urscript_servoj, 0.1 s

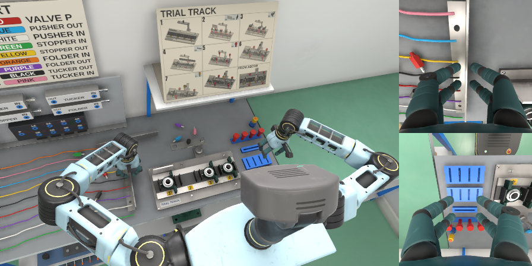R joints 45 82 -54 124 -100 86 130, 375 -331 148, -1 -1 -100, -1 100 -1, 39, tips 18 -28 131, 19 27 131, -19 28 131, -19 -28 131. L joints 83 47 -112 93 -97 63 -43, 475 232 34, 0 0 -100, -3 -100 0, 16, tips 19 16 131, 19 -16 131, -19 -16 131, -19 16 131. Torso joints 792. Base. Camera -2 256 1107, 46 -29 -84, -30 -94 15
servoj([0.7807, 1.4290, -0.9510, 2.1617, -1.7491, 1.4973, 2.2690]) # right
rq_move(165) # right
set_thumb([0.018, -0.028, 0.131]) # right
set_index([0.019, 0.027, 0.131]) # right
set_middle([-0.019, 0.028, 0.131]) # right
set_ring([-0.019, -0.028, 0.131]) # right
servoj([1.4494, 0.8153, -1.9561, 1.6242, -1.6919, 1.1016, -0.7490]) # left
rq_move(219) # left
set_thumb([0.019, 0.016, 0.131]) # left
set_index([0.019, -0.016, 0.131]) # left
set_middle([-0.019, -0.016, 0.131]) # left
set_ring([-0.019, 0.016, 0.131]) # left
set_torso([0.792])
set_base([0.000, 0.000, 0.0000])

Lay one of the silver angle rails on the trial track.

set_index([0.019, 0.028, 0.131]) # right
rq_move(235) # left
set_thumb([0.019, 0.011, 0.131]) # left
set_index([0.019, -0.011, 0.131]) # left
set_middle([-0.019, -0.012, 0.131]) # left
set_ring([-0.019, 0.011, 0.131]) # left
set_base([0.000, 0.000, 0.0002])
